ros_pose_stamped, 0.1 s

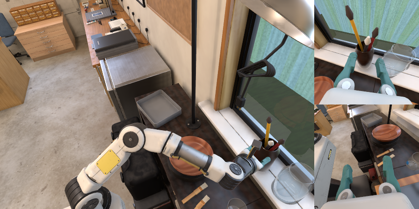R 322 -55 258, 10 89 -45, 99 -9 6, 72. L 689 66 335, 88 26 -39, 19 -96 -21, 44. Camera 299 -168 987, 15 69 -70, 93 -34 -13
right_pose: {position: {x: 0.3222, y: -0.0553, z: 0.2581}, orientation: {x: -0.618, y: -0.586, z: -0.402, w: 0.336}}
right_gripper: {position: 0.0720}
left_pose: {position: {x: 0.6893, y: 0.0660, z: 0.3351}, orientation: {x: -0.834, y: -0.025, z: -0.533, w: 0.143}}
left_gripper: {position: 0.0440}

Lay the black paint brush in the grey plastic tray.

right_pose: {position: {x: 0.3222, y: -0.0552, z: 0.2581}, orientation: {x: -0.618, y: -0.587, z: -0.402, w: 0.336}}
left_pose: {position: {x: 0.6920, y: 0.0680, z: 0.3318}, orientation: {x: -0.832, y: -0.018, z: -0.534, w: 0.146}}
